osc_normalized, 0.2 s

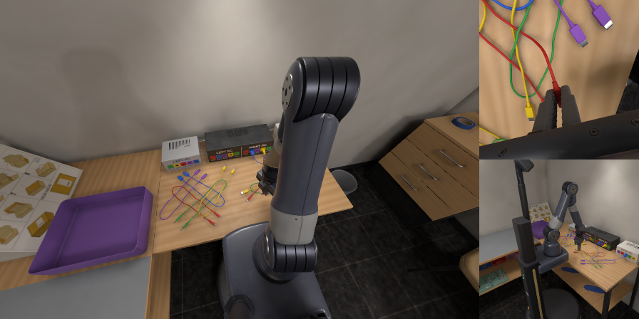R 317 -49 80, -1 1 -100, -92 -39 0, 10. Base. Head -12 53. Camera 13 139 770, 59 -12 -79, -20 -98 0

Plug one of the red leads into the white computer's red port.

[0.185, -0.212, 0.025, 0.003, -0.004, -0.412, 1.00, 0.000, 0.000, 0.000, 0.000, 0.000]
